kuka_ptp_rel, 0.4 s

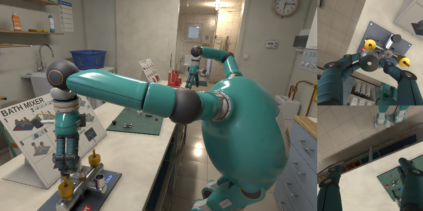R joints 138 93 -81 130 123 -96 -20, 345 -238 201, 0 -1 -100, 4 100 -1, 126, tips 0 -75 146, 12 74 147, -12 74 147. L joints 115 126 -87 71 -79 102 -76, 285 712 175, -1 2 -100, 68 -73 -2, 41, tips 0 29 145, 12 -29 146, -12 -29 146. Torso joints 401. Base. Camera -151 974 501, 50 -80 -33, -84 -54 5

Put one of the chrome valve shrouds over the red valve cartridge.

L: PTP_REL {A1 -0.74, A2 -2.67, A3 -2.38, A4 -4.51, A5 1.26, A6 -2.70, A7 -2.25}
L: GRIP(26.0)
